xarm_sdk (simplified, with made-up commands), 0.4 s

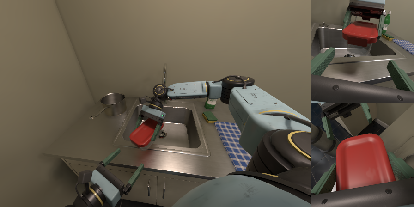R 378 -212 301, -25 67 -70, 96 25 -11, 97. L 324 -101 280, 37 -92 -12, -93 -37 0, 110. Camera 92 -54 683, 66 -51 -56, -61 -79 0
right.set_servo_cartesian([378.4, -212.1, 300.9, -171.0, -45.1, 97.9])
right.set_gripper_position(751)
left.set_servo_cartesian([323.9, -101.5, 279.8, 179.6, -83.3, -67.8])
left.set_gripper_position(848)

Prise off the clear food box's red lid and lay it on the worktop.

right.set_servo_cartesian([367.7, -207.3, 301.4, -179.7, -49.1, 111.4])
right.set_gripper_position(698)
left.set_servo_cartesian([323.8, -101.5, 279.9, 179.8, -83.3, -67.9])
